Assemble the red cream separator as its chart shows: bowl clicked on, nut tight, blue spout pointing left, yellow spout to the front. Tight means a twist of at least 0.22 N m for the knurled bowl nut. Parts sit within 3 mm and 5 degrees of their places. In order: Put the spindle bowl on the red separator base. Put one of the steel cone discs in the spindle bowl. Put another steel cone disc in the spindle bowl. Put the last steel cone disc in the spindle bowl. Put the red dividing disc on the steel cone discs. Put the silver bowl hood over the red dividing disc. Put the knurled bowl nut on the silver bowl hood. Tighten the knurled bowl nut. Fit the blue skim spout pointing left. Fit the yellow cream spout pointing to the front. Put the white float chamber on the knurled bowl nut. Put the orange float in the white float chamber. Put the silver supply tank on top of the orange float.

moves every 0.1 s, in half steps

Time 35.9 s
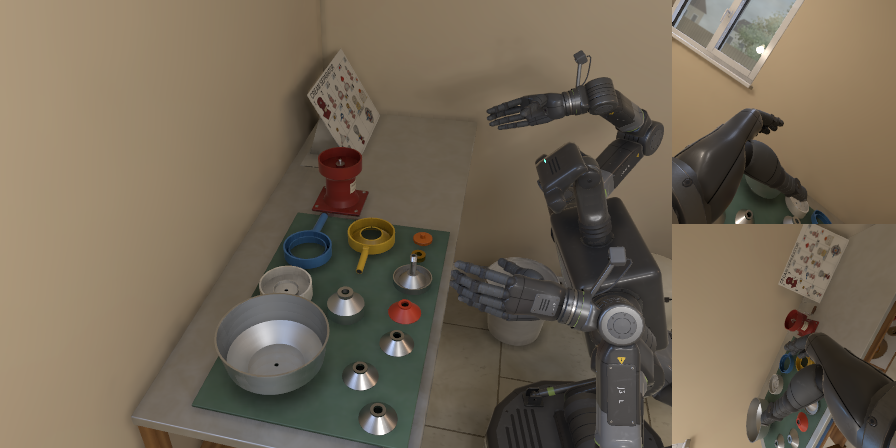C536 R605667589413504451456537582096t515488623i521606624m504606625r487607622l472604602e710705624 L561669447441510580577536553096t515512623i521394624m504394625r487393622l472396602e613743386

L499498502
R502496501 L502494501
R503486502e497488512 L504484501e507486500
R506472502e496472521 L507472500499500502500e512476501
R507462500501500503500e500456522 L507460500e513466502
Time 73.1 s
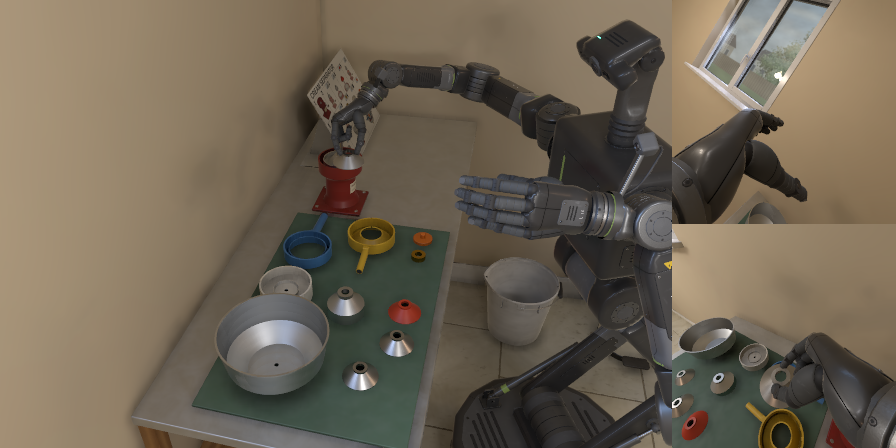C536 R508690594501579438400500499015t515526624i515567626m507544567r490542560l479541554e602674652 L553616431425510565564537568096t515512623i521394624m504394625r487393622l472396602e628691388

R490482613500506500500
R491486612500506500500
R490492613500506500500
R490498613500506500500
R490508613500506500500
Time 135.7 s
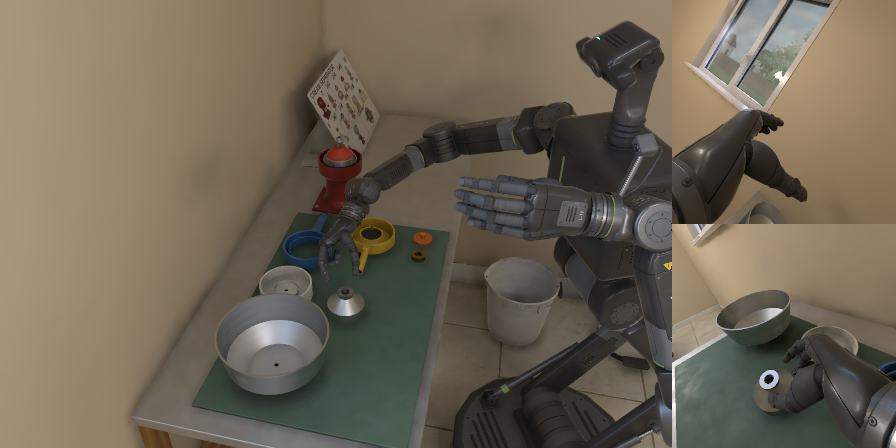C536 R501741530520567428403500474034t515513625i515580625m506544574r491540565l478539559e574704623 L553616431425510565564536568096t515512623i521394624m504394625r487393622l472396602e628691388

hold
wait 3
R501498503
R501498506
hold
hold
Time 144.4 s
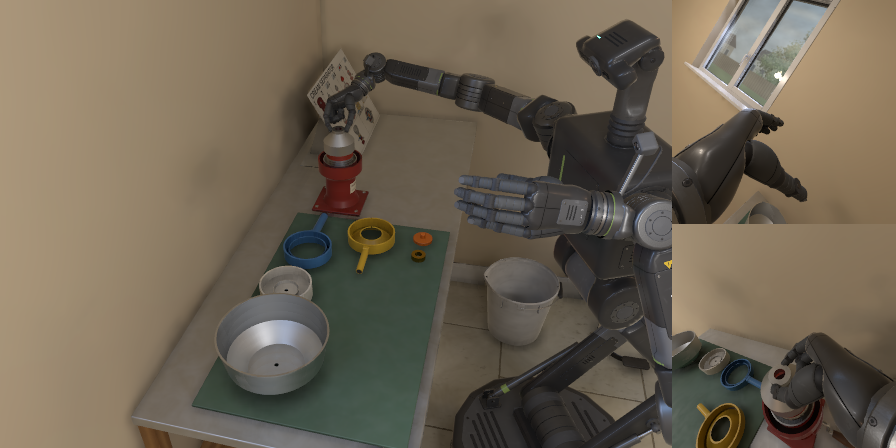C536 R503703648494566425400500508018t515525624i515570625m506546563r490543556l478542551e599681650 L553616431425510565564537568096t515512623i521394624m504394625r487393622l472396602e629691388

hold
R501500498
R503504499
R502508501
R502508501
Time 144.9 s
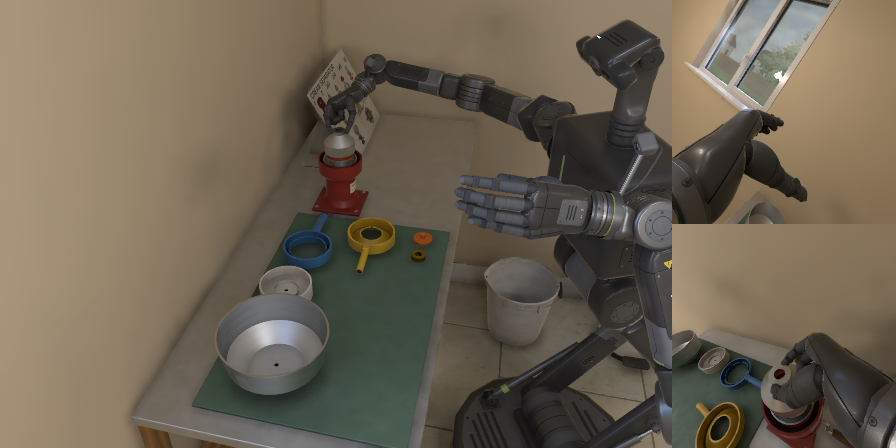C536 R503705648494566425400500508018t515525624i515570625m506546563r490543556l478542551e599681650 L553616431425510565564537568096t515512623i521394624m504394625r487393622l472396602e629691388

R501508498
R501508498
R501508498
R501508498
R501508498
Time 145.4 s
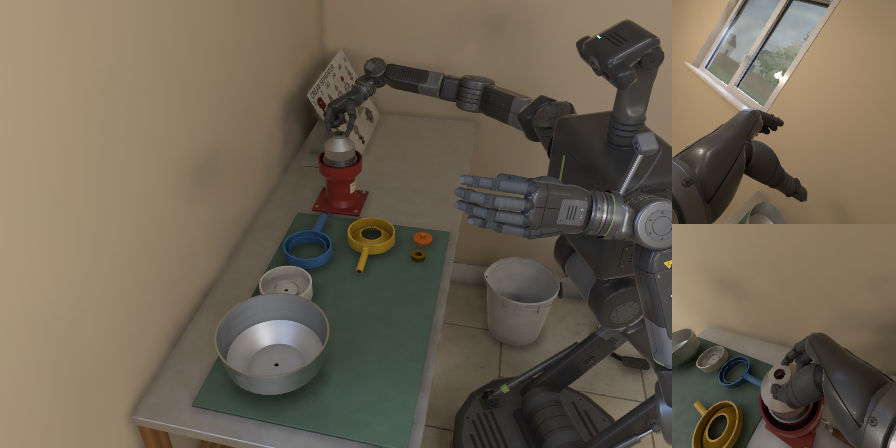C536 R503708648494566425400500508018t515525624i515570625m506546563r490543556l478542551e600682650 L553616431425510565564537568096t515512623i521394624m504394625r487393622l472396602e629691388

R500508500
R500510500
R501510498
R501508498
R501508498
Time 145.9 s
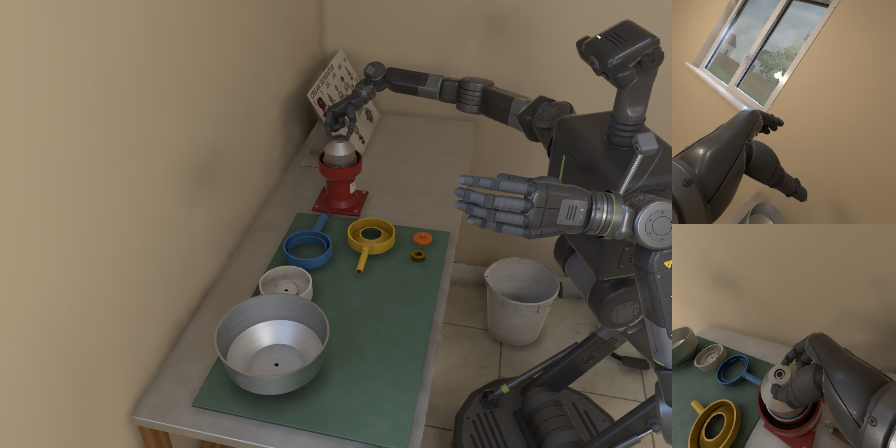C536 R503711649494566425400500508018t515525624i515570625m506546563r490543556l478542551e600683650 L553616431425510565564537568096t515512623i521394624m504394625r487393622l472396602e629691388

R501508498
R499510497
R499510497
R501510498
R501506498
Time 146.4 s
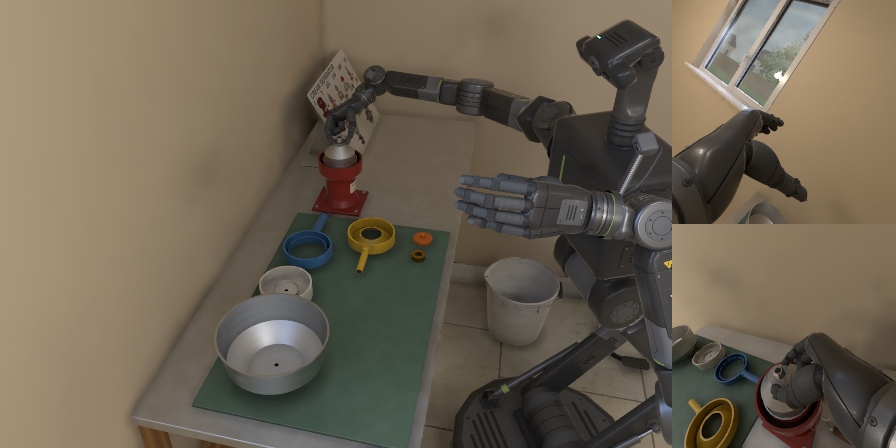C536 R503714649494566425400500508018t515525624i515570625m506546563r490543556l478542551e599684650 L553616431425510565564537568096t515512623i521394624m504394625r487393622l472396602e629691388

hold
hold
Rt501515496i502486497m500499500
Rt500504500i501498501m500496511
Rt500486502i503516503m499506540r500499502l500500501
Rt499471501i506528501m499539559r500498506l500500503
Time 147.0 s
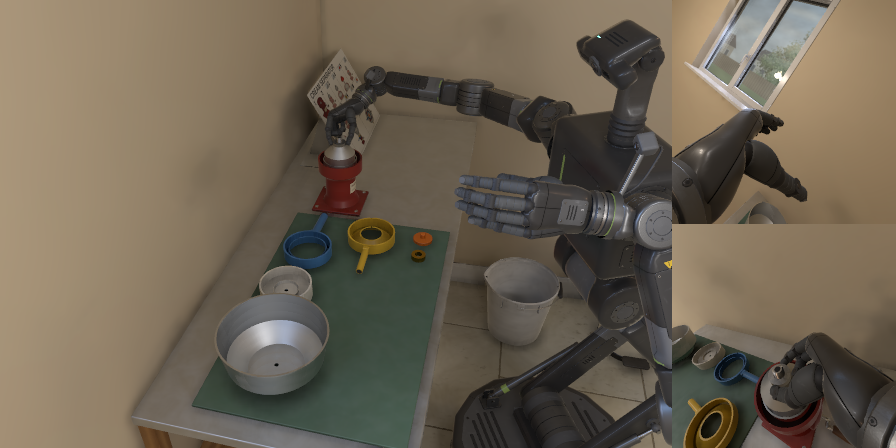C536 R503714649494566425400500508026t515520626i517578628m505542587r490542557l478542551e599684650 L553616431425510565564537568096t515512623i521394624m504394625r487393622l472396602e629691388

Rt499469499i507527499m500556551r500498508l501498506
Rt500477498i504516498m501552525l501498507
Rt500487497i503511497m501544512r500499505
Rm501520499r500500502l500499503
Rm500509499r500500502
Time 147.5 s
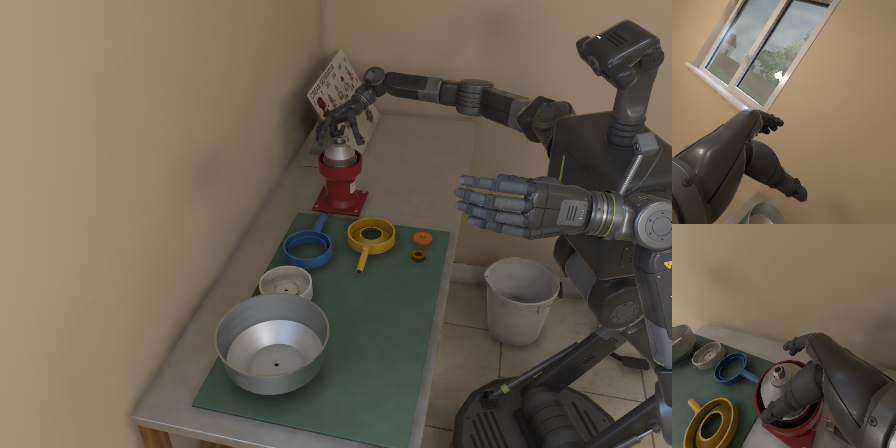C536 R503715648494566425400500508096t515489623i523605624m506605625r490540566l479539559e599684650 L553616431425510565564536568096t515512623i521394624m504394625r487393622l472396602e629691388

Rm500503500
R502488501t500506501i500491501m500492500
R501470506t500511501i500485501m500488500
R501446506502498501500t500512501i500485501m500488500
R503426499504494501500t500512500i500488500m500488500
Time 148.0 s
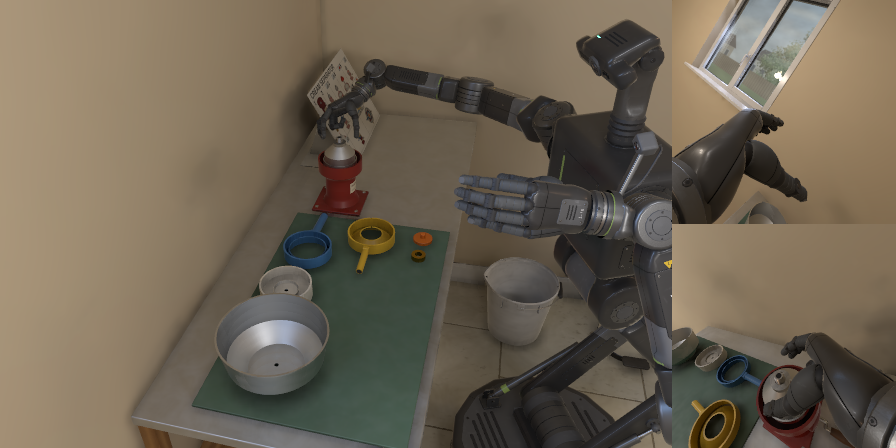C536 R503707649494567426400500507078t515500624i523590625m506595625r490540566l478539559e599683650 L553616431425510565564537568096t515512623i521394624m504394625r487393622l472396602e629691388

R506412480510488499500t500512500i500490500m500488500
R510404456514480500500t500511500i500495500m500489500
R517414427519474501500t500506500i500496500m500495500
R524434406521470502500t500499500i501500500m501500500e510476507
R532462397521468502500t500504500i500496500m500498500r500500499
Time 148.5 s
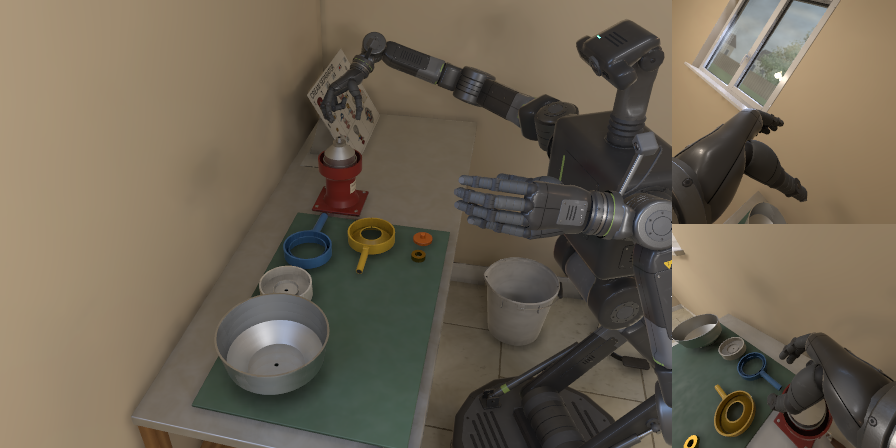C536 R508688634508577437401500487059t515510624i524583625m507584625r490540566l478539559e598676650 L553616431425510565564537568096t515512623i521394624m504394625r487393622l472396602e629691388

R541486395519468503500t500501500i500499500r499500500
R546508398521468504500t500505500i500498500r500500499
R549524405522468507500t501511499i500495500m500494499r500500497l501501498
R548536409521466509500t501500500i500501500m500499500r501500500l501500500
R550546418519466508500t500497500i500501500m500501500r500500501l500500501
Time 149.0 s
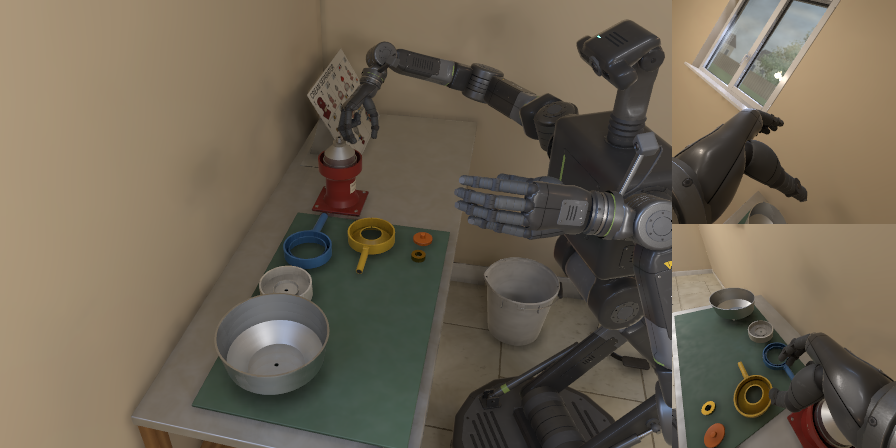C536 R520693610519588457409500459048t516517624i524579625m506579625r491540565l479539558e604675653 L553616431425510565564537568096t515512623i521394624m504394625r487393622l472396602e629691388

R550554425518466509500i500503500
R551558431518468512500
R551562433518468512500
R551566438518468512500
R550572439517466514500
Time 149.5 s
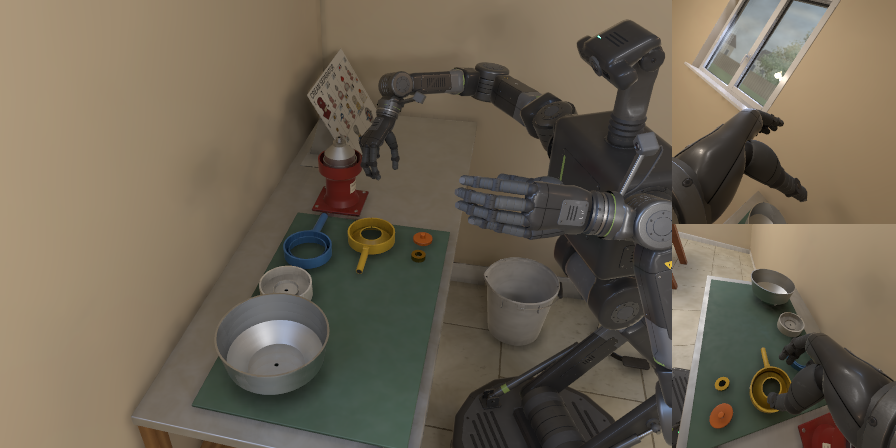C536 R533710593519596479425500434055t515512624i524581625m506582625r490540566l478539560e609675654 L554616431425510565564537568096t515512623i521394624m504394625r487393622l472396602e629691388

R549578441516466515500
R549584444513468516500
R551588445512468518500
R548592446512470518500
R543594449511472517500
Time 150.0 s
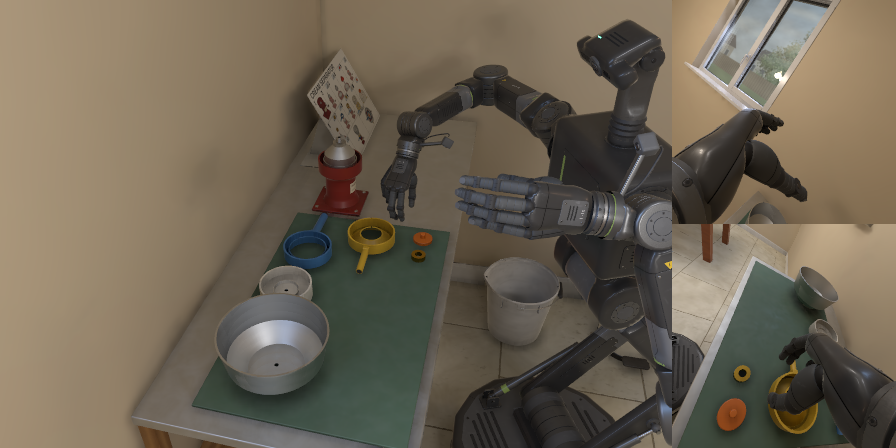C536 R546733579507600496447500415055t515512624i524581625m506582625r490540566l478539560e611677655 L554616431425510565564537568096t515512623i521394624m504394625r487393622l472396602e629691388

R537590455507476514500
R530584462506480513500
R520570473503486509500e486520493
R513552484
R507532493
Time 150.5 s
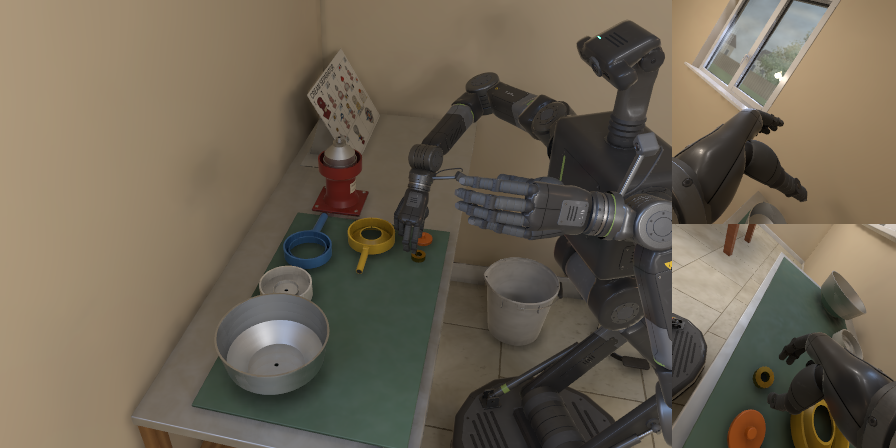C536 R551751572500600500458499409055t515512624i524581625m506582625r490540566l478539560e607683653 L553616431425510565564537568096t515512623i521394624m504394625r487393622l472396602e629691388

R504514498
hold
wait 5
R498500503
hold
hold
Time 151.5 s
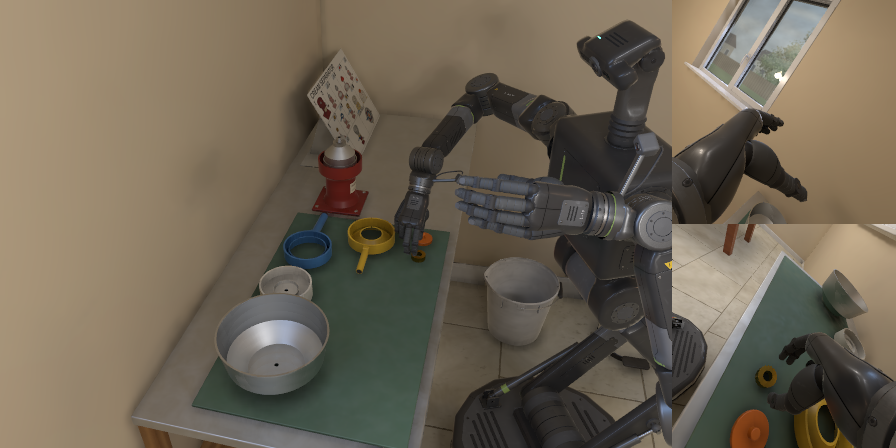C536 R551752572500600500458499409055t515512624i524581625m506582625r490540566l478539560e607684653 L554616431425510565564537568096t515512623i521394624m504394625r487393622l472396602e629691388

hold
R504512498
R508524496
R509530497
R507526497
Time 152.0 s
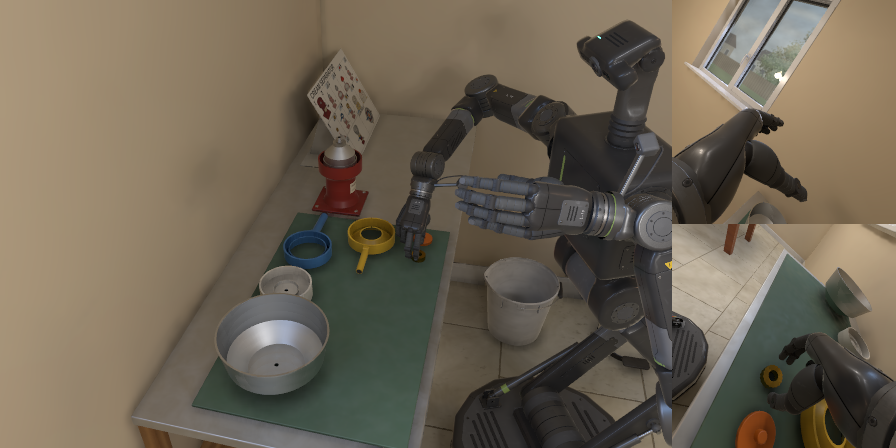C536 R553757572500600500458500409055t515512624i524581625m506582625r490540566l478539560e607685652 L554616431425510565564537568096t515512623i521394624m504394625r487393622l472396602e629691388

R504524498
R503520499
R503512499
hold
R500500500
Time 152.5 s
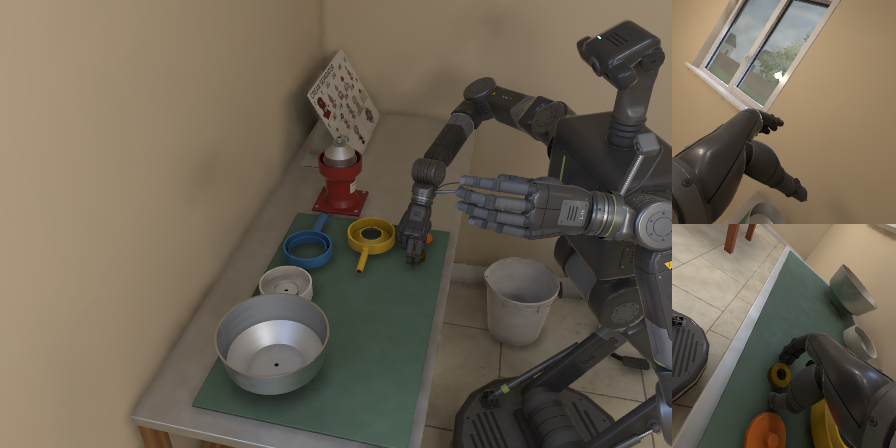C536 R553761572500600500458499409055t515512624i524581625m506582625r490540566l478539560e607687652 L554616431425510565564537568096t515512623i521394624m504394625r487393622l472396602e629691388

hold
Rt500506500i500495500m500495500
hold
Rt500506500i500495500
Rt500504500i500495500m500495500
Rt500504500i500495500m500495500
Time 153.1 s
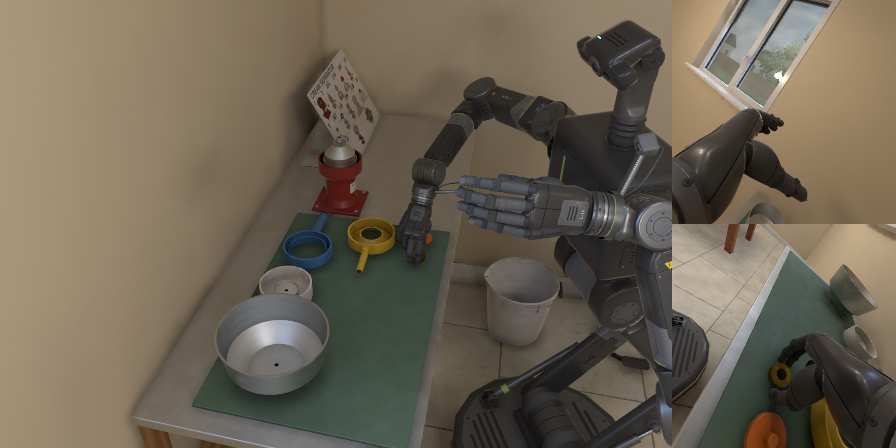C536 R553761572500600500458500409042t515518625i524574626m506575625r490540566l478539560e607687652 L554616431425510565564537568096t515512623i521394624m504394625r487393622l472396602e629691388

Rt500504500i500495500
Rt500504500i500495500m500495500
Rt500504500i500495500m500495500
Rt500504500i500499500
Rt499500500m500495500
Rt500504499i500497499m500499499
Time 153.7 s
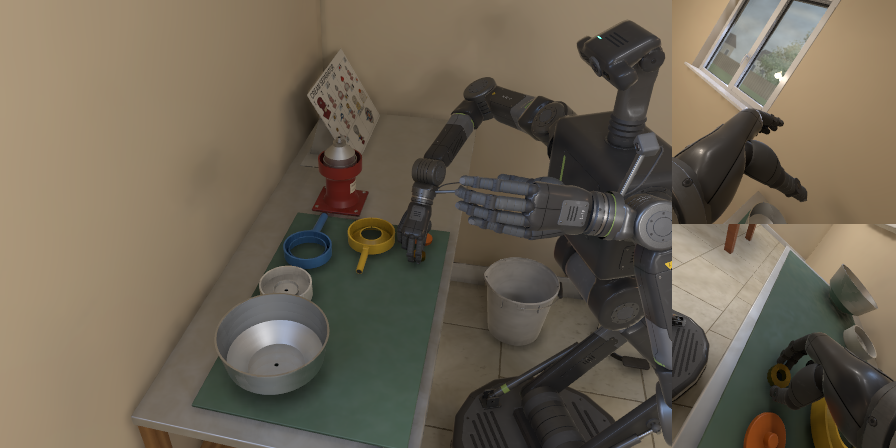C536 R553761572500600500458500409033t515522625i524570626m506568626r490540566l478539560e607687652 L554616431425510565564537568096t515512623i521394624m504394625r487393622l472396602e629691388

Rt501511498i499493499m500496499r500500498l501500498
Rt501514497i499492498m500496498r500500497
Rm500495498l501500497
Rt501514497m500494498r500500497l501500497
Ri499493499r500500497
Rl501500498
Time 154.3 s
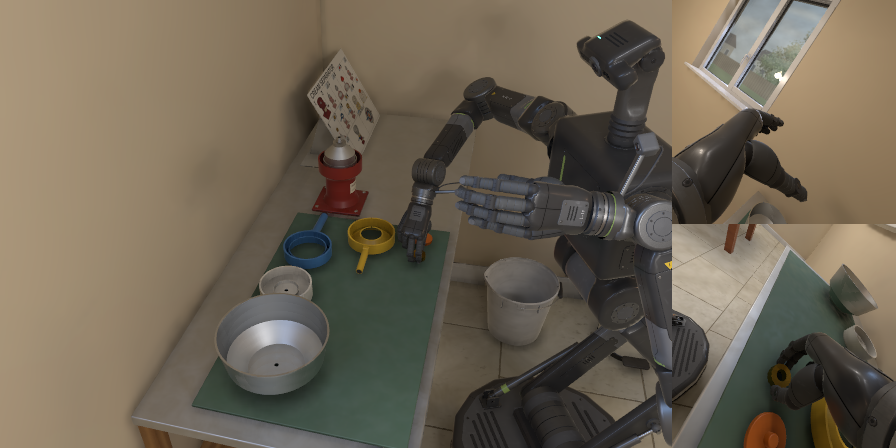C536 R553761572500600500458500409030t515523624i524568626m506568625r490540561l479539555e607687652 L554616431425510565564537568096t515512623i521394624m504394625r487393622l472396602e629691388

Rt501514497r500500497l500500498
Ri499492498l500500498
R499496502t501515497m500493498r500500497l500500498
R495484504r500501497l500501498
R488466507t501516496
R478448514i499492498l500501499
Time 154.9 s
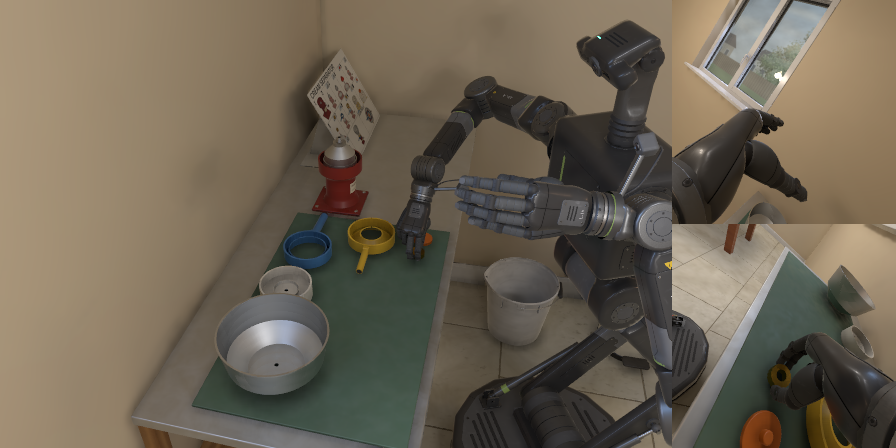C536 R552758572500600500458499409030t515523624i524568626m506568625r490541557l479540552e607686652 L553616431425510565564537568096t515512623i521394624m504394625r487393622l472396602e629691388

R467434524500504500500t502517496r499501499l500501499
R455422532501508498500t502518495i499491497m499492497
R446414538501512498500r499501499l500501499
R441412542500514500500i499491498r500502499
R441412545500516500500
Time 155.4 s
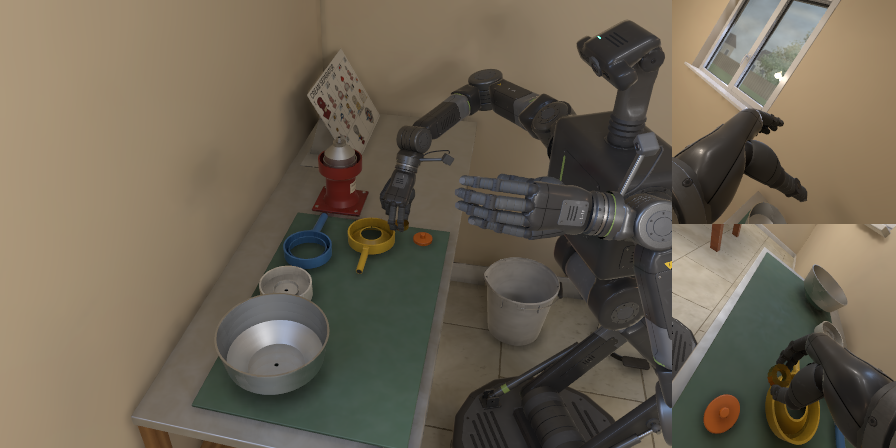C536 R541738581500600500451500413029t515524624i524568625m506568625r490542556l478541551e608680654 L554616431425510565564537568096t515512623i521394624m504394625r487393622l472396602e629691388

R442412548500516500500
R441412550500518500500
R442416551500518500500
R445418555500518500500
R446420560500518500500
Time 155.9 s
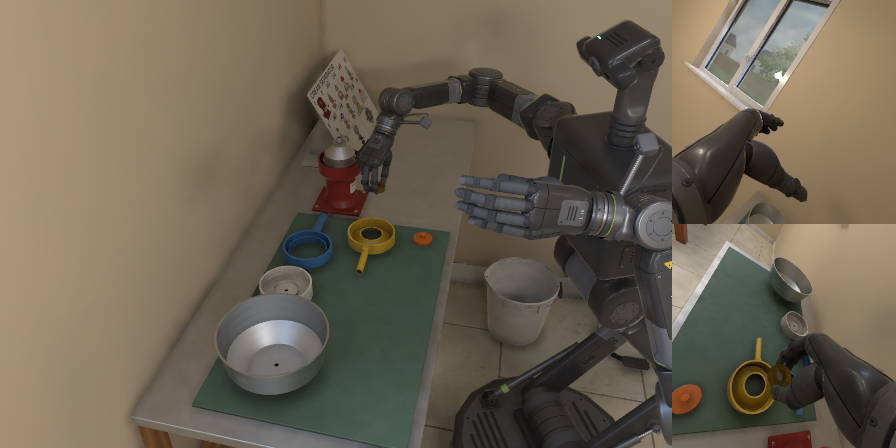C536 R526716594500600499438500422029t515524624i524568626m506568625r490543556l478541551e605678653 L553616431425510565564537568096t515512623i521394624m504394625r487393622l472396602e629691388

R445422564502520501500
R445426572502520501500e475490491
R449432577500518500500e473488490
R454440584500516500500
R456448591502516501500
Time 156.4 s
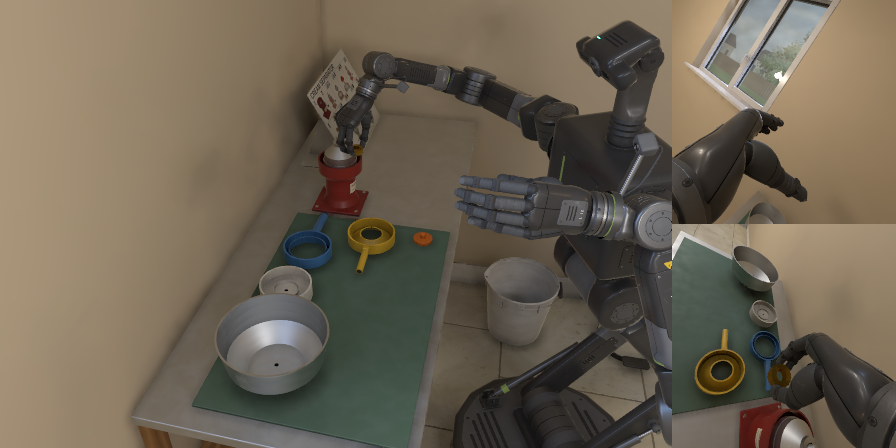C536 R512698613500600499426499433029t515524624i524568626m506568625r490543556l478541551e598676650 L553616431425510565564537568096t515512623i521394624m504394625r487393622l472396602e629691388

R459462598503516499500
R466478602503516499500
R472500604502512501500
R478518598502508501500
R487536578
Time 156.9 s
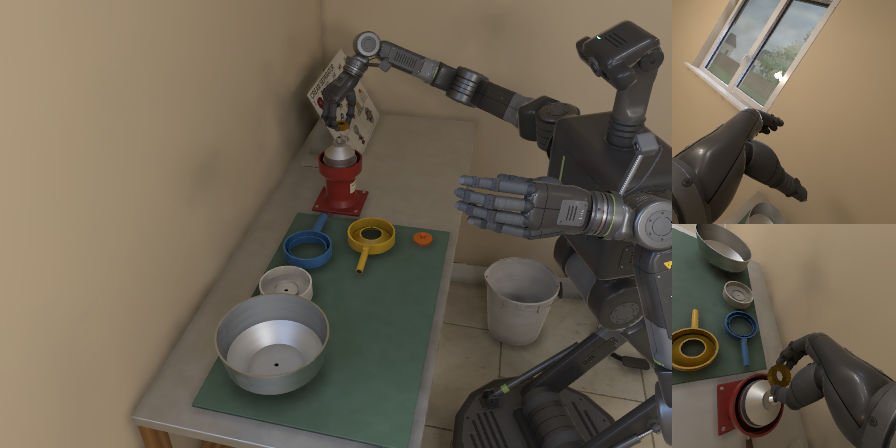C536 R504695639500600500419500442029t515524624i524568626m506568625r490543556l478541551e592675647 L553616431425510565564537568096t515512623i521394624m504394625r487393622l472396602e629691388

R493544553
R497542529
R499530512
R502516501
hold
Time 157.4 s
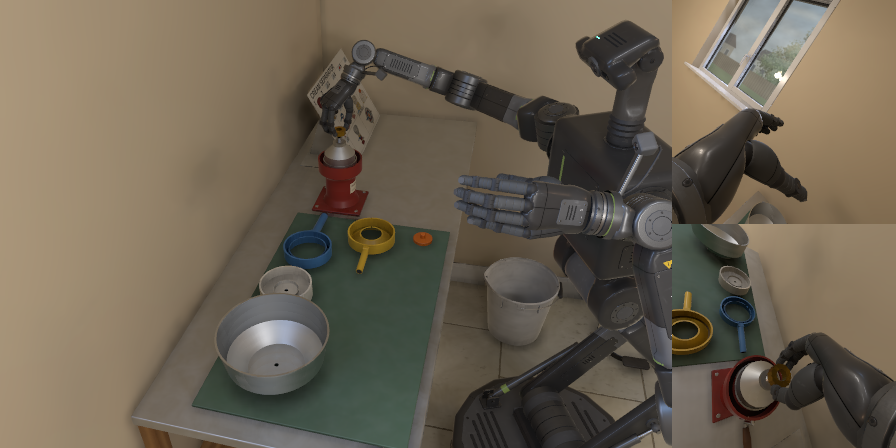C536 R503704647500600500418500442029t515524624i524568626m506568625r490543556l478541551e592677647 L553616431425510565564537568096t515512623i521394624m504394625r487393622l472396602e629691388

R501498498
Rt501517496i498490497
hold
hold
hold
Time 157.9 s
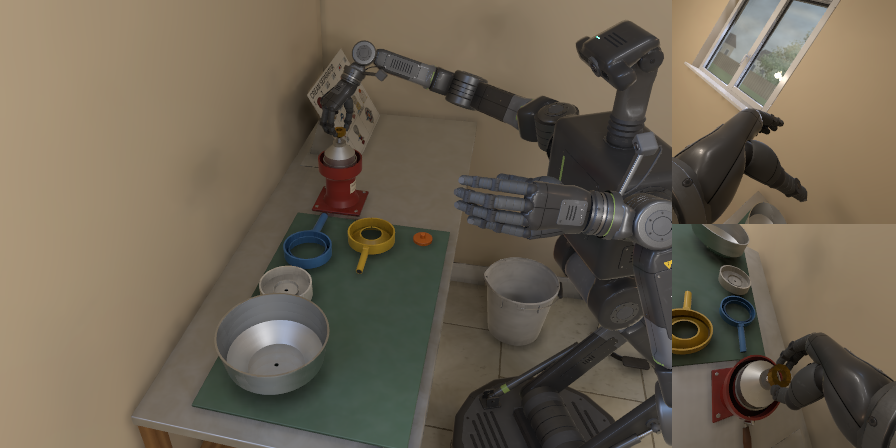C536 R503704647500600500418500442029t515524624i524568625m506568625r490543556l478541551e592677647 L553616431425510565564537568096t515512623i521394624m504394625r487393622l472396602e629691388

hold
hold
hold
R501496498
R502496497
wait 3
R501500498
R501504498
R501508498
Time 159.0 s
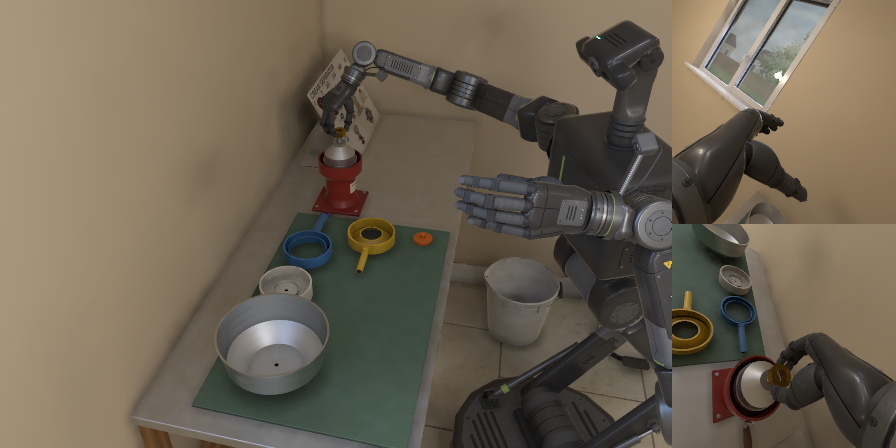C536 R503705647500600500418500442029t515524624i524568625m506568625r490543556l478541551e593678647 L553616431425510565564537568096t515512623i521394624m504394625r487393622l472396602e629691388

R501508498
R501508498
R501508498
R501510498
R501508498
